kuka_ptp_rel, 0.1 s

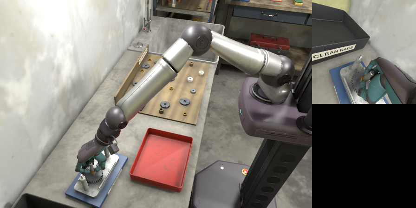R joints -19 66 20 63 -29 17 24, 660 387 923, -8 15 -98, 90 43 0, 7, tips 18 31 106, 18 62 108, 6 45 63, -10 43 56, -22 42 51. Torso joints 771. Base. Camera 357 810 1697, 13 -72 -68, -98 -20 1

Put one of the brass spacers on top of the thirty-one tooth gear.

PTP_REL {A1 -0.07, A2 0.34, A3 -0.15, A4 -0.09, A5 -0.01, A6 -0.29, A7 0.01}
GRIP(0.0)
